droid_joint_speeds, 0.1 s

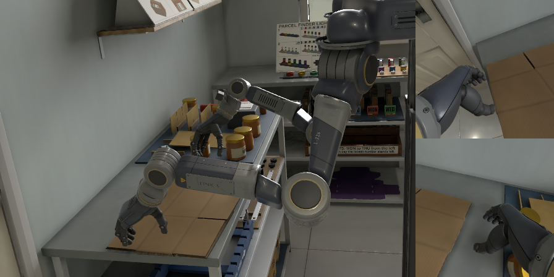R joints 7 19 5 93 21 -80 9, 531 -186 74, -3 46 -89, 98 -15 -11, 68, tips 15 5 124, 21 88 126, 4 89 125, -12 89 122, -28 90 109. L joints 63 47 -66 78 57 -65 11, 555 309 71, -8 -34 -94, -99 -7 11, 68, tips 15 -6 124, 21 -88 125, 4 -88 125, -13 -88 121, -27 -90 109. Torso joints 565. Base. Camera 80 1292 668, 27 -90 -33, -96 -25 -11

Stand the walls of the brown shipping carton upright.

[-0.05, -0.17, -0.16, 0.12, -0.49, 0.26, -0.25, 0.29, 0.000, 0.000, 0.000, 0.000, 0.000, 0.000, 0.000, 0.000, 0.000, 0.000, 0.000, 0.000, 0.000, 0.000, 0.000, 0.09, -0.09, -0.36, 0.34, -0.92, 0.16, 0.03, 0.30, 0.000, 0.000, 0.000, 0.000, 0.000, 0.000, 0.000, 0.000, 0.000, 0.000, 0.000, 0.000, 0.000, 0.000, 0.000, 0.000, 0.000, 0.000, 0.00]
